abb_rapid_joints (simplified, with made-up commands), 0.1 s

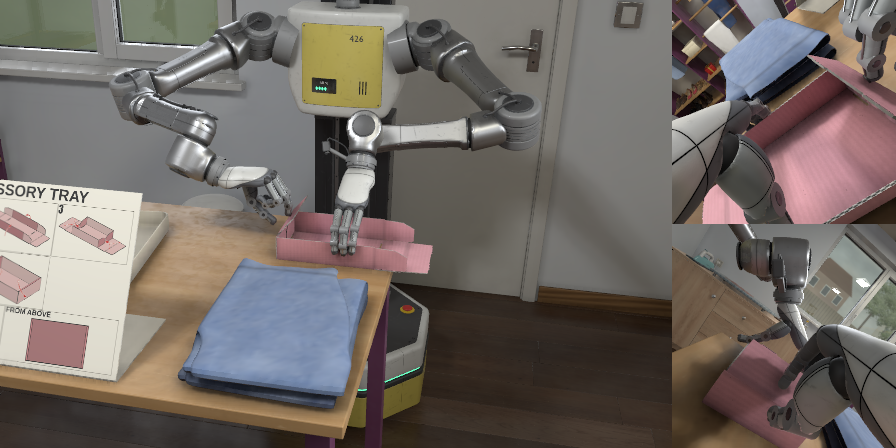R joints 58 51 -58 98 129 -41 -62, 613 -37 74, 0 52 -85, 0 85 52, 12, tips 15 29 134, 17 68 134, 7 47 80, -11 44 72. L joints 61 49 -76 121 36 -81 88, 608 111 33, -6 1 -100, -100 2 6, 104, tips 6 35 118, 25 -137 117, 6 -135 118, -11 -137 114. Torso joints 657. Base. Camera 2023 365 716, -89 -18 -41, -20 98 1
T_ROB_R: MoveAbsJ [57.6,50.6,-58.2,97.6,129.3,-41.1,-61.5], v10, fine, tool0;
T_ROB_R: g_MoveTo 12.5;
T_ROB_R: Set_thumb [15.0,28.7,133.7];
T_ROB_R: Set_index [16.7,67.9,134.0];
T_ROB_R: Set_middle [6.8,46.9,80.4];
T_ROB_R: Set_ring [-10.6,43.7,71.6];
T_ROB_L: MoveAbsJ [61.2,48.8,-75.7,121.0,35.7,-81.3,87.9], v10, fine, tool0;
T_ROB_L: g_MoveTo 103.7;
T_ROB_L: Set_thumb [6.0,35.5,117.6];
T_ROB_L: Set_index [24.9,-136.8,117.0];
T_ROB_L: Set_middle [6.2,-135.3,118.0];
T_ROB_L: Set_ring [-11.1,-137.2,113.6];
Set_torso [656.8];
Set_base [0.0,0.0,0.0];

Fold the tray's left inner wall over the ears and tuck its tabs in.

T_ROB_R: MoveAbsJ [63.5,50.4,-65.7,99.3,124.7,-37.6,-55.0], v300, fine, tool0;
T_ROB_R: g_MoveTo 14.9;
T_ROB_R: Set_thumb [14.7,27.8,134.0];
T_ROB_R: Set_index [15.7,73.5,136.1];
T_ROB_R: Set_middle [6.7,47.0,80.8];
T_ROB_R: Set_ring [-10.6,43.0,70.9];
T_ROB_L: MoveAbsJ [60.9,48.6,-75.9,120.8,34.9,-81.1,88.2], v20, fine, tool0;
T_ROB_L: Set_thumb [5.1,29.6,121.3];
T_ROB_L: Set_index [24.9,-135.1,117.9];
T_ROB_L: Set_middle [6.3,-136.0,118.1];
T_ROB_L: Set_ring [-11.1,-137.0,113.7];
Set_base [-0.1,0.1,0.0];
